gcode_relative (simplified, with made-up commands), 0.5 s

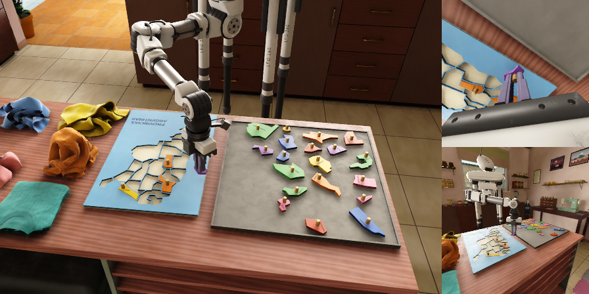R 782 163 854, -1 0 -100, 45 89 0, 9. Base. Camera 1524 566 1631, -70 -32 -64, -41 91 1

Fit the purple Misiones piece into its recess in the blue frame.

G91 G1 X54.7 Y-113.3 Z-0.2 A-0.2 B-0.2 C-39.8 S0.3
